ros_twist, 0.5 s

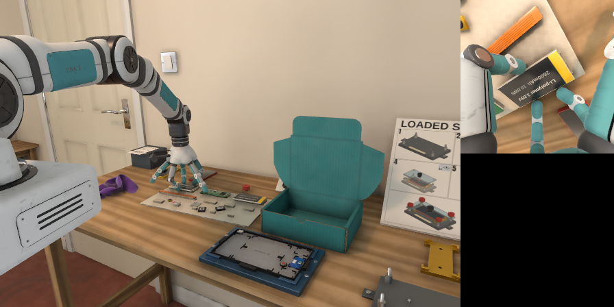R 775 77 19, 0 0 -100, 99 -16 0, 58, tips 0 -37 139, 113 -36 129, 22 30 139, -22 30 139, -112 -36 129. Base. Camera -210 -449 442, 91 32 -27, 32 -95 -4

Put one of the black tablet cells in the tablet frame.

twist: {linear: {x: 0.001, y: 0.000, z: -0.004}, angular: {x: 0.00, y: 0.00, z: 0.00}}
gripper: {position: 0.050}
thumb: {thumb_x: 0.000, thumb_y: 0.009, thumb_z: -0.012}
index: {index_x: 0.000, index_y: 0.000, index_z: 0.000}
middle: {middle_x: -0.006, middle_y: -0.006, middle_z: -0.012}
ring: {ring_x: 0.007, ring_y: -0.007, ring_z: -0.013}
little: {little_x: 0.000, little_y: 0.000, little_z: 0.000}
cmd_vel: {linear: {x: 0.000, y: 0.000}, angular: {z: 0.000}}
